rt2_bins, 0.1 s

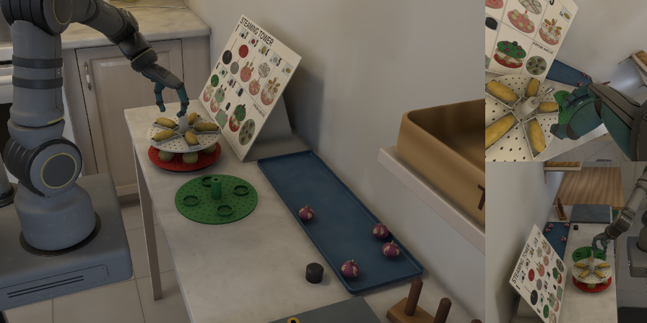R 337 232 155, 0 0 -100, 74 -67 0, 36, tips 13 15 104, 18 64 106, 3 63 105. Base. Camera 145 -779 639, 29 80 -53, 94 -34 1

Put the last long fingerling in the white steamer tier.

0 126 130 125 128 126 113 138 128 128 128 128 128 128 128 128 128 128 128 128
